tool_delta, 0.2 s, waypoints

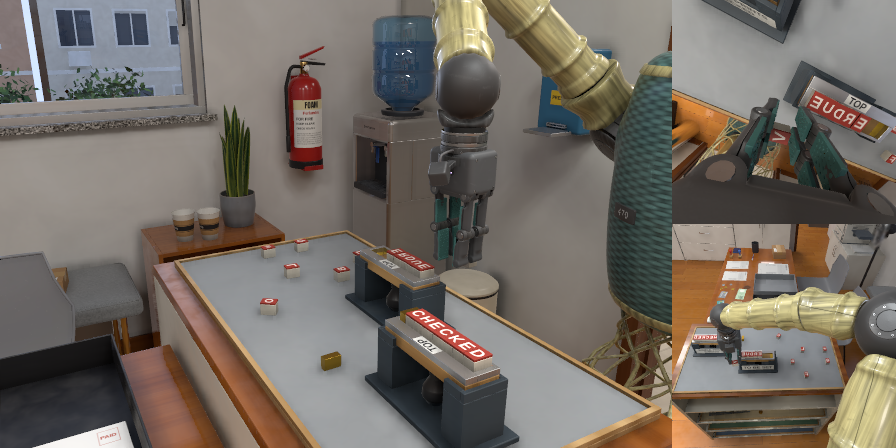R 176 297 806, 0 100 0, -59 0 81, 25. Camera 445, 0 31 95, 100 1 0

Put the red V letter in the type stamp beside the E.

R503532492500500541475
